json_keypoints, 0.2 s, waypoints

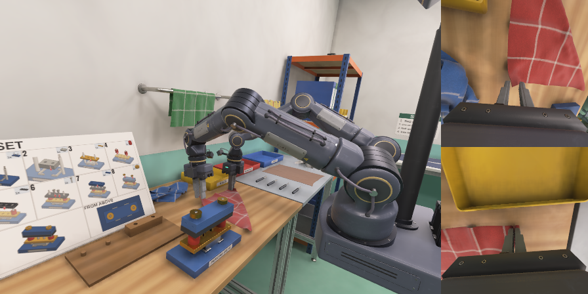R 574 -4 18, 0 0 -100, 1 -100 0, 2. L 577 207 41, -20 0 -98, -98 -2 20, 19. Base. Camera 45 832 406, 58 -79 -20, -79 -60 9
{"right": {"points": [573.7, -4.1, 138.4, 573.6, 7.1, 18.4, 573.9, -15.2, 18.4]}, "left": {"points": [600.8, 206.8, 158.8, 557.9, 206.5, 45.1, 596.2, 207.1, 37.3]}, "base": [0.0, 0.0, 0.000]}

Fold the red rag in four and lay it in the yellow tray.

{"right": {"points": [573.5, -4.0, 138.5, 573.5, 6.1, 18.5, 573.7, -14.0, 18.5]}, "left": {"points": [586.4, 209.3, 176.6, 554.8, 208.5, 59.0, 595.6, 209.1, 55.2]}, "base": [0.0, -0.1, 0.000]}
